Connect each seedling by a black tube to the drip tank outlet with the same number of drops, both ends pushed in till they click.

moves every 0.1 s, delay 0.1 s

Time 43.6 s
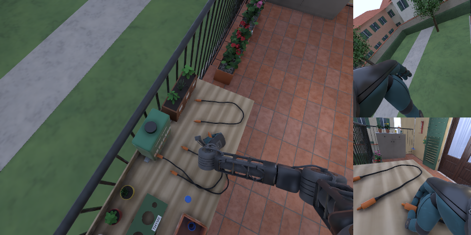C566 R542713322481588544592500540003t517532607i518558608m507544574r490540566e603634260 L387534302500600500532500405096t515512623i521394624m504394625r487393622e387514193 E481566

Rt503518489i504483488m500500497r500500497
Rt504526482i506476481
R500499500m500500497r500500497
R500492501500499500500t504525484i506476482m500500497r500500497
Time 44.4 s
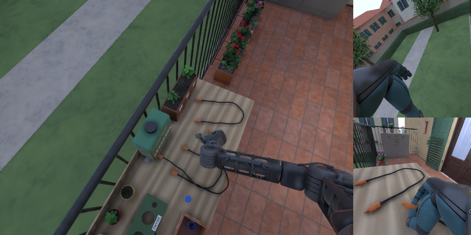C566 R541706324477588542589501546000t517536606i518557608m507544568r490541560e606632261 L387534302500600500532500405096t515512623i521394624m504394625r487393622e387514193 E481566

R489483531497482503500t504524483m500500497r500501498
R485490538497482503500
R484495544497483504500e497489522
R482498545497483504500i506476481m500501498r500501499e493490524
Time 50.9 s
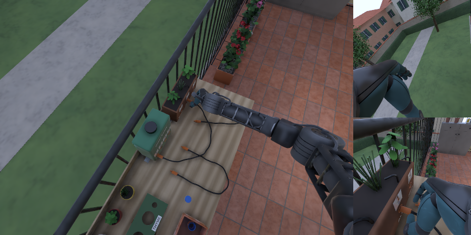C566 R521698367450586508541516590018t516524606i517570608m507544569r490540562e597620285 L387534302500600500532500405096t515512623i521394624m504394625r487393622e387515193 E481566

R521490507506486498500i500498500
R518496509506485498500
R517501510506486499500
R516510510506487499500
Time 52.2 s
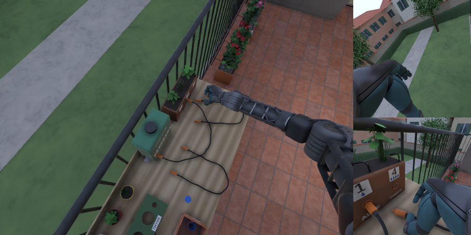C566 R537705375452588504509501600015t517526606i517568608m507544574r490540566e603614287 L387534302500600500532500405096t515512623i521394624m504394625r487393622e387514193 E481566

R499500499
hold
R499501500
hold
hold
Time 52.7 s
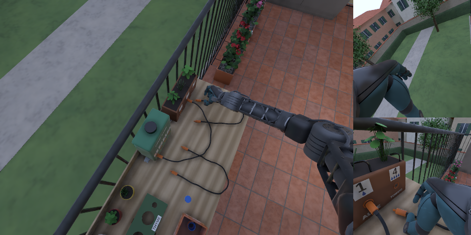C566 R537706374453588504509501600015t517526606i517568608m507544574r490540566e603614287 L387534302500600500532500405096t515512623i521394624m504394625r487393622e387514193 E481566

hold
R494504500
R488509500500500501500
R485513500
R488514501
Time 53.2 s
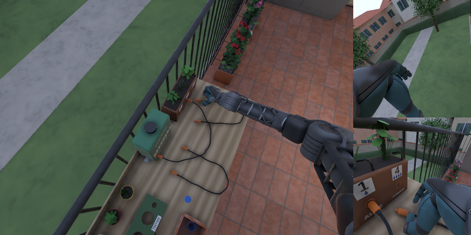C566 R534707374452588503509501600015t517526606i517568608m507544574r490540566e600616287 L387534302500600500532500405096t515512623i521394624m504394625r487393622e387515192 E481566

R492513501
R495512501
R499508500
hold
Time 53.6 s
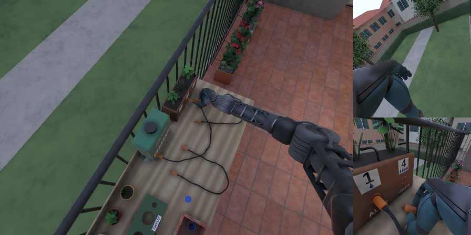C566 R530713375452587503509501600015t517526606i517568608m507544574r490540566e594619287 L387534302500600500532500405096t515512623i521394624m504394625r487393622e387514193 E481566

hold
R500500501
hold
hold
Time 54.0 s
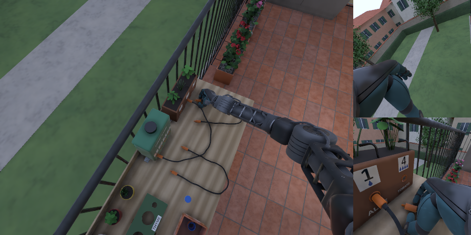C566 R530714375452588504509501600015t517526606i517568608m507544574r490540566e593620287 L387534302500600500532500405096t515512623i521394624m504394625r487393622e387514193 E481566

hold
hold
hold
R501500501
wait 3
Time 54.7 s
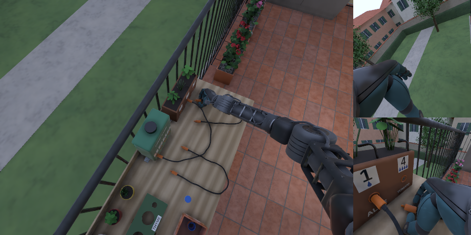C566 R530714375452587504509501600015t517526606i517568608m507544574r490540566e593620288 L387534302500600500532500405096t515512623i521394624m504394625r487393622e387514192 E481566

Rt500504500i500495500
hold
hold
Rt500502500i501495500
Rt500502500i501495500
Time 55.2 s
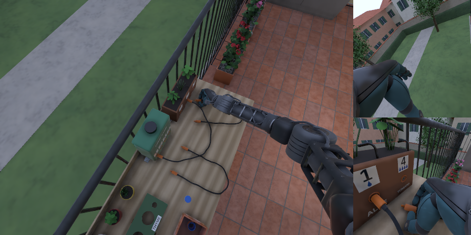C566 R530714375452588504509501600009t517529606i518564608m507544574r490540566e593620288 L387534302500600500532500405096t515512623i521394624m504394625r487393622e387515192 E481566

Rt500502500i500495500
Rt500503500i500495500
Rt500503500i500495500
Ri500499500
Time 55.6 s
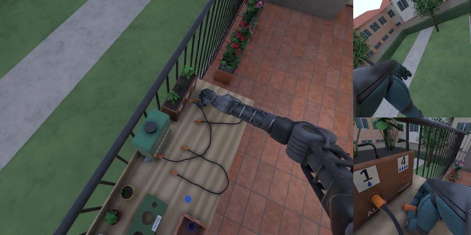C566 R530714375452588504509501600003t517532607i518558608m507544574r490540566e593620288 L387534302500600500532500405096t515512623i521394624m504394625r487393622e387514193 E481566

Rt501508495i502492494m499500499r500500499
Rt503518489i504483488m500500497r500500497
Rt504525483i506477482
R500498500t503524484m500500497r500500497
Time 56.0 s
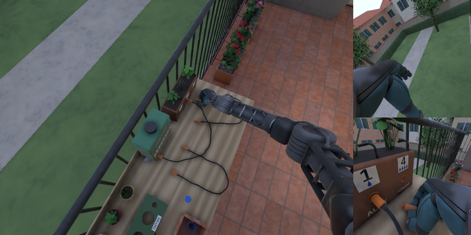C566 R530714375452588504509501600002t518534606i519557608m506544572r490540564e593620288 L387534302500600500532500405096t515512623i521394624m504394625r487393622e387515192 E481566

R500492499t503526483i506476481m500500497r500500497e507495501
R499483498500501500500t502522486i505478484m500500497e514492500
R496473494498503500500t502518489i504481487m500500497r500501497
R493466488497506501500t501514492i503485491m500500497r500501497
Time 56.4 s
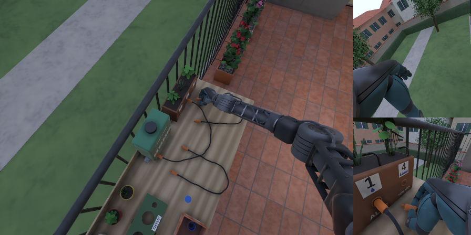C566 R530709375452588504510501599001t518534607i518557608m507544569r490540560e596618288 L387534302500600500532500405096t515512623i521394624m504394625r487393622e387514192 E481566

R488466479495509501500t501512493i502487492m500500497
R484472471494512501500t502515491i503484489m500500497r500501497
R479483464494514502500t502517489i502482487m500500497
R477494460493515502500t503520488i501480485e501512488
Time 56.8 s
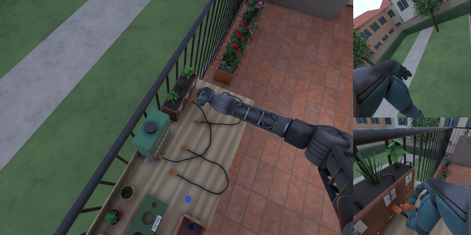C566 R525696365451587505525508597001t517534606i521557609m507544565r490542557e605616284 L387534302500600500532500405096t515512623i521394624m504394625r487393622e387515192 E481566

R477506461493514502500t504522486i504478483m500501498r500501499e493515490
R478514468495512502500t504524484i505476481e487517490
R483520477496508501500
R487521485t503520488i505480486m500501499r500501499
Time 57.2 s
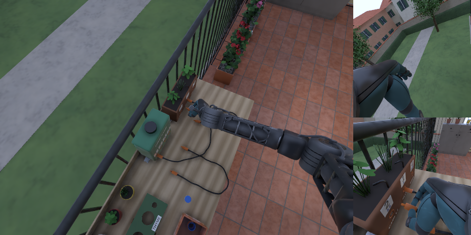C566 R515699350450586508542517589001t517534606i518557608m507545563r490543556e603623279 L387534302500600500532500405096t515512623i521394624m504394625r487393622e387515193 E481566

R494514494499501500500t503516491i504484489m500501498r500501498
Rt502511494i503487492r500501499
R500500500m500499500
Rm500499501r500500501
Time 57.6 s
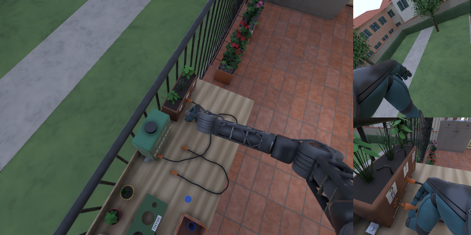C566 R513703347450586507544518588002t518534606i518556609m507546561r490544554e599626277 L387534302500600500532500405096t515512623i521394624m504394625r487393622e387515193 E481566

hold
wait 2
R497500502
R495500503
R493500503500499500500
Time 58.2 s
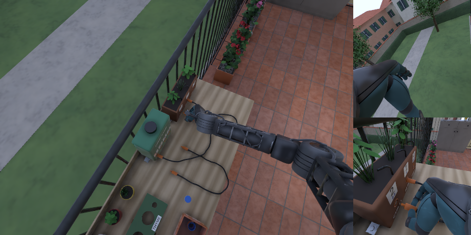C566 R513703347450586507544518588001t518534606i518556609m507545562r490544555e599626277 L387534302500600500532500405096t515512623i521394624m504394625r487393622e387514193 E481566

R494500503
R495500502
R497500502
R498501501
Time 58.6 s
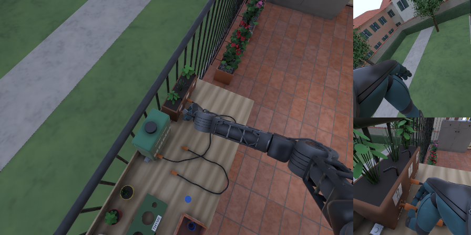C566 R510703349450586507543518588001t518534606i518556609m507545562r490544555e596627278 L387534302500600500532500405096t515512623i521394624m504394625r487393622e387515192 E481566

R499501501
R500502501
R500502501
R498500501
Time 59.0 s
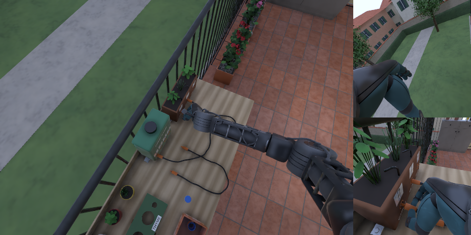C566 R510704349450586507543518588001t518534606i518556609m507545562r490544555e596627278 L387534302500600500532500405096t515512623i521394624m504394625r487393622e387514193 E481566

R497498501500501500500
R496497501501503500500
R494496502501504501500t502514492i504485489m500500501
R495496502t502517490i504482487
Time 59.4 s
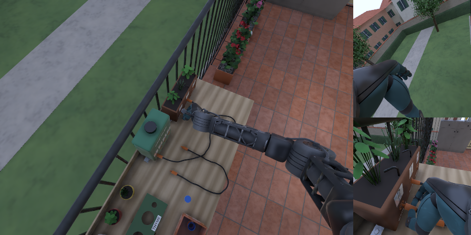C566 R509704349451587508545517588001t517534606i518557609m507545562r490544555e595627278 L387534302500600500532500405096t515512623i521394624m504394625r487393622e387514193 E481566

Rt503519489i505480485
Rt504522486i506478482
Rt505524484i506476480
R495497502t505525483i506476479
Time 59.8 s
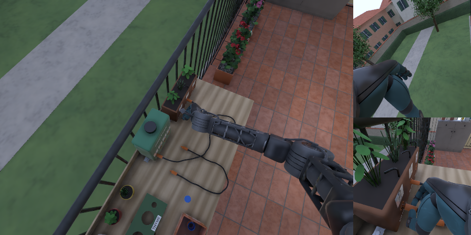C566 R509703349450586509547517587001t517534606i518557609m507545563r490544555e594628278 L387534302500600500532500405096t515512623i521394624m504394625r487393622e387514193 E481566

R493495503501503501500
R491494504501505502500
R488493505502506503500
R487493507503506503500
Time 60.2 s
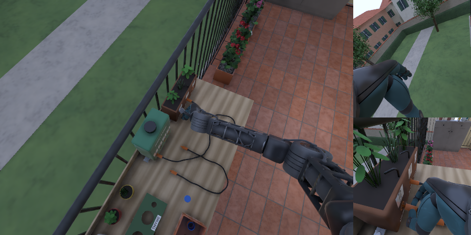C566 R509703349450586511550518585001t516535606i518557609m507545563r490544555e593629277 L387534302500600499532499405096t515512623i521394624m504394625r487393622e387514193 E481566

R486493507503507504500
R485492508503507504500
R483491509503507504500
R483492509503506503500t506526482i506474479e487502503
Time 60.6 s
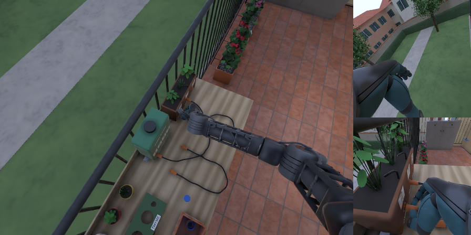C566 R507703350449584519558517580001t515535606i518557609m507545563r490544555e590631276 L387534302500600499532499405096t515512623i521394624m504394625r487393622e386514193 E481566

hold
R486492508501501502500
hold
hold
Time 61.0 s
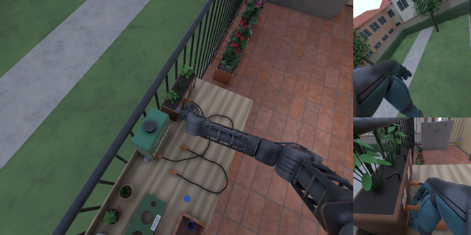C566 R506702351449583523562516577001t512536606i518558609m507545563r490544555e588631276 L387534302500600499532499405096t515512623i521394624m504394625r487393622e386514193 E481566

hold
R489494507500495500500
R491496506499489498500
R493497506498487497500
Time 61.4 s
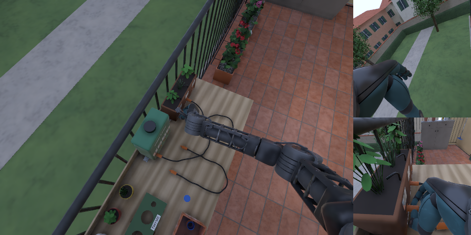C566 R506702351449584521560517578001t512536606i518558609m507545563r490544555e589631276 L387534302500600499532499405096t515512623i521394624m504394625r487393622e386514193 E481566

R495498504497487497500
R498499502498489498500
R502501500499492499500
R503502499500495500500
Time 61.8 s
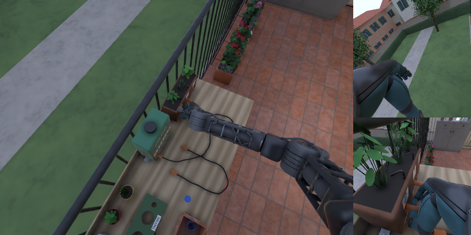C566 R507703351450586510547517587001t514536606i518558609m507545563r490544555e592628279 L387534302500600500532500405096t515512623i521394624m504394625r487393622e387515193 E481566

R503502498
R503502498
hold
hold
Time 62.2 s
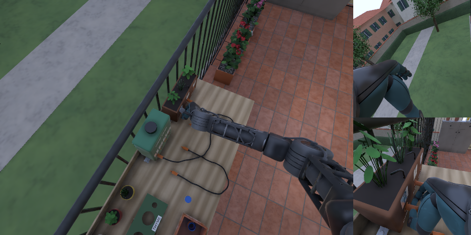C566 R507703350450586508543517589001t515536606i519558609m507545563r490544555e594628278 L387534302500600500532500405096t515512623i521394624m504394625r487393622e387515192 E481566

R502501499t503514492i503484491
R501500499t499500500i500499500
Rt500498500i500502500
R501500499t500495501i500505500
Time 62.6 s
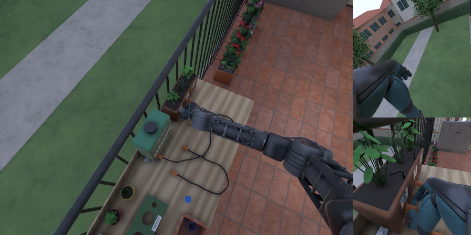C566 R507703351450586508543517589002t515535607i518558610m507545563r490544555e594627279 L387534302500600500532500405096t515512623i521394624m504394625r487393622e387515192 E481566

R504495497t500490499i499511498m500499503r500499503
R508487495t501489500i498512498m500499507r500497506
R514482491501499499500t502495500i499507499m500498507r500497507
R520483487503498499500t502500500i500501499m500499507r500498507
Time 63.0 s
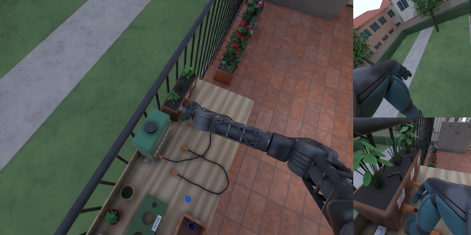C566 R510699349450586508543517589017t515524606i517569608m507544567r490542559e596627278 L387534302500600500532500405096t515512623i521394624m504394625r487393622e387515192 E481566

R526488480506496497500i500498500m500500505r500499505e534487490
R529494476508494496500e534486487
R526507476508493496500e527491484
R522519479507495497500m500500501r500500501e517498484
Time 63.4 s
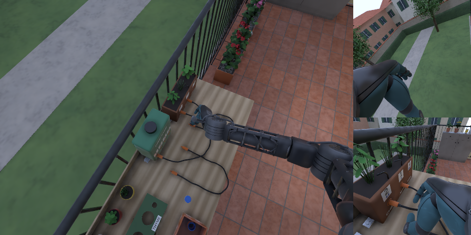C566 R521695341453588512538507592015t517525606i517568608m507543573r490540565e609622274 L387534302500600500532500405096t515512623i521394624m504394625r487393622e387515192 E481566

R515525485505497498500
R510523491
R504514497
R502506499
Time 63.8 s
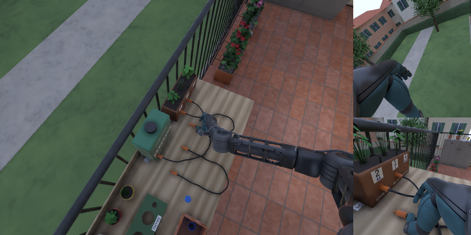C566 R527705335455588516534500594015t517526606i517568608m507543574r490540566e614622268 L387534302500600500532500405096t515512623i521394624m504394625r487393622e387515192 E481566

hold
hold
R494504502
R488509504
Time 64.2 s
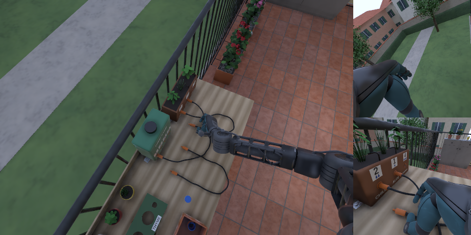C566 R527705335455588516534501594015t517526606i517568608m507543574r490540566e613623268 L387534302500600500532500405096t515512623i521394624m504394625r487393622e387514193 E481566

R486513505500501501500
R489514504
R492514503
R493512502
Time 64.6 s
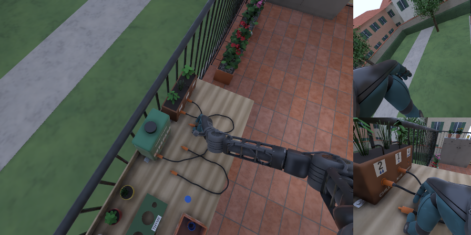C566 R522711337455588516535501594015t517526606i517568608m507543574r490540566e608627268 L387534302500600500532500405096t515512623i521394624m504394625r487393622e387514193 E481566

R496508501
hold
hold
hold
Rt501505500i501495500
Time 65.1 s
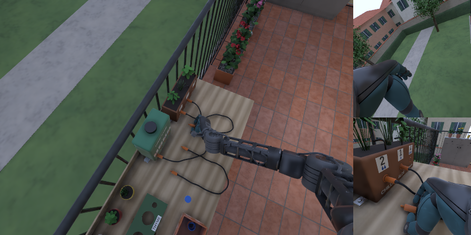C566 R521713337454588516535501594015t517526606i517568608m507543574r490540566e605629268 L387534302500600500532500405096t515512623i521394624m504394625r487393622e387514192 E481566

R501501500500500500500
Ri501495500
Rt500502500i500495500
R499500500i500495500
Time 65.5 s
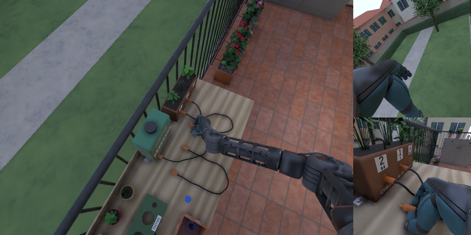C566 R521713337455588517535500594008t518530606i518564608m507543574r490540566e605629268 L387534302500600500532500405096t515512623i521394624m504394625r487393622e387514192 E481566

Rt499497500i500495500
Rt500496500i501495500
Ri501495500
Ri501495500
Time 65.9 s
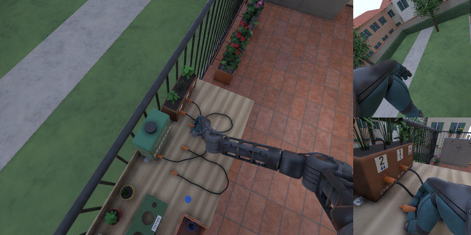C566 R521713337455588517535500594007t517528606i518558608m507543574r490540566e605629268 L387534302500600500532500405096t515512623i521394624m504394625r487393622e387515192 E481566

Ri501495499
Ri501495499
Ri501495499
Ri500495499
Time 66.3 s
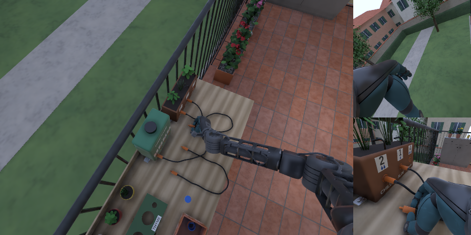C566 R521713337455588516535501594006t517527606i520553608m507543574r490540566e605629268 L387534302500600500532500405096t515512623i521394624m504394625r487393622e387514193 E481566

Rt501510497i501492495m500500499r500500499
Rt502520492i503485489m500500497r500500497
Rt503527486i505480482
R500496500t502524486i505479482m500500497r500500497
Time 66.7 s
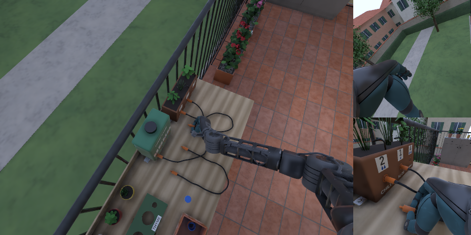C566 R521713337454587516535501594003t519530607i519553609m507543572r490540564e605629268 L387534302500600500532500405096t515512623i521394624m504394625r487393622e387514193 E481566

R499489499t502524485i506477480m500500497r500500497e505494504
R497478496498501501500i506476480m500500497e509491506
R492466493496501502500t501521486i505477482m500500497r500500497e512488506
R487464484493502503500t500517489i504481485m500500497r500501497e510491505
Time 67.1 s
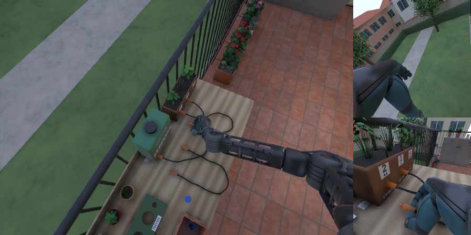C566 R520707336454587515536502593001t519532608i519554610m507543569r490540561e607627269 L387534302500600500532500405096t515512623i521394624m504394625r487393622e387514192 E481566

R480469475491502503500t500514492i504483488m500500497e503496502
R473480466491503504500t500515490i504482486m500500497r500501497e495504499
R469490461491503504500i504482487m500500497
R468498459491503503500t500514491i504483487m500501498r500501498
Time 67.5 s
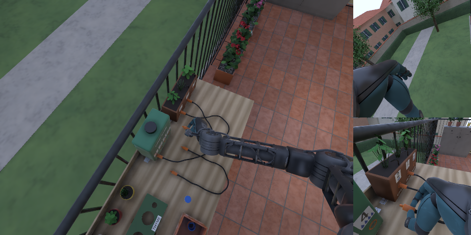C566 R511695324450586507539515591001t519532608i519554610m507543565r490541557e609625270 L387534302500600500532500405096t515512623i521394624m504394625r487393622e387514192 E481566

R468500459491502503500i504483488m500501498
R469504461492502504500m500501499r500502499
R470511465492503504500e479515491
R474518472493502503500
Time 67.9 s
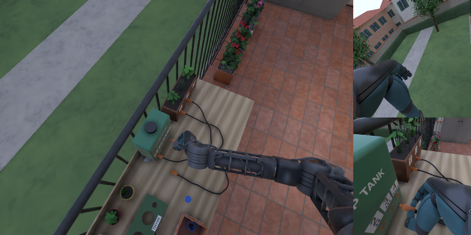C566 R497696307445584498541528587002t519532608i518554610m507545563r490543556e602632266 L387534302500600500532500405096t515512623i521394624m504394625r487393622e387514193 E481566

R480521482496501501500
R489518490498501500500
R495509496
hold
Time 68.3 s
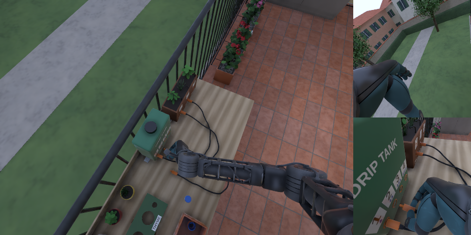C566 R490703300444583495542534584002t519532608i518554610m507545563r490543555e594637262 L387534302500600500532500405096t515512623i521394624m504394625r487393622e387515193 E481566

hold
hold
R499499502499500501500
R497498504
R495498505
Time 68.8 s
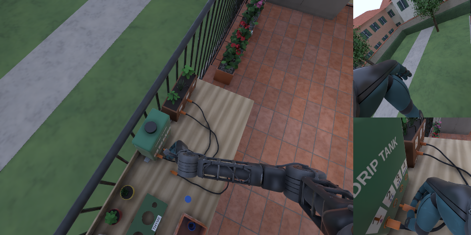C566 R490703300444582494542534584002t519532608i518554610m507545563r490543555e593637262 L387534302500600500532500405096t515512623i521394624m504394625r487393622e387515192 E481566

R494498503
R496499502
R497499502
R498500501
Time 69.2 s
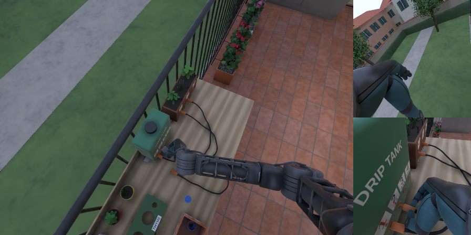C566 R488703302443582494542535584002t519532608i518554610m507545563r490543555e592637263 L387534302500600500532500405096t515512623i521394624m504394625r487393622e387515192 E481566

R499502500
hold
R499502501
R498501501
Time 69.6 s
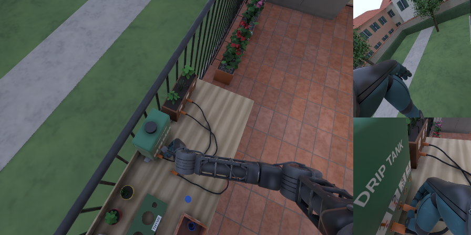C566 R487703302443582494542535584002t518532608i518554610m507545563r490543555e591638263 L387534302500600500532500405096t515512623i521394624m504394625r487393622e387515192 E481566

R497499501
R496497502500502500500t500515490i504482486
R495495502500504500500t501518489i505479484
R495496502t502520486i505477481
